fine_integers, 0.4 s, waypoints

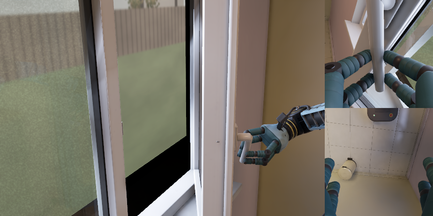R 286 -52 1595, 0 0 -100, 0 100 0, 112, tips 19 -66 131, 19 66 131, -19 66 131, -19 -66 131. L 394 471 1400, -74 61 -27, 48 77 43, 10, tips 19 12 129, 19 -14 131, -19 -12 130, -19 14 130. Camera -479 308 1804, 86 41 -30, 42 -91 -3
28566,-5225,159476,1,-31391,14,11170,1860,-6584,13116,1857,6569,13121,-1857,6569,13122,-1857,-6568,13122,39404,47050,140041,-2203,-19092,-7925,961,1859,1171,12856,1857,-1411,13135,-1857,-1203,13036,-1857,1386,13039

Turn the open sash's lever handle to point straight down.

28405,-5239,159529,1,-31412,-5,11170,1860,-6583,13117,1857,6567,13123,-1857,6567,13123,-1857,-6567,13123,35647,45621,138678,-4687,-15623,-5359,0,1823,-1474,11235,1857,3086,9482,-1857,2970,9738,-1857,-2943,9555
